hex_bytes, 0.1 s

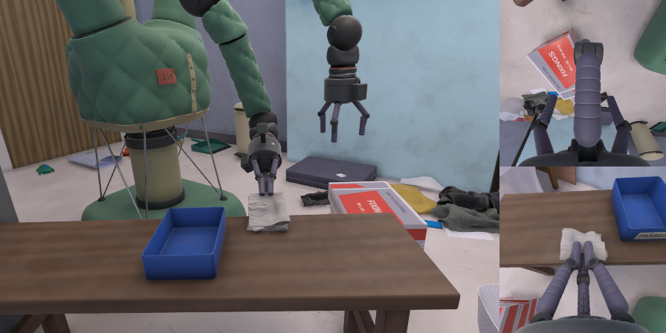R 23 285 634, -2 46 -89, -87 -44 -21, 7. L 220 203 777, 0 100 0, -100 0 -4, 102. Camera 674, -2 33 94, 100 5 0

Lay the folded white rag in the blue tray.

8C78B880680D7F7804FF5800800800800800800006
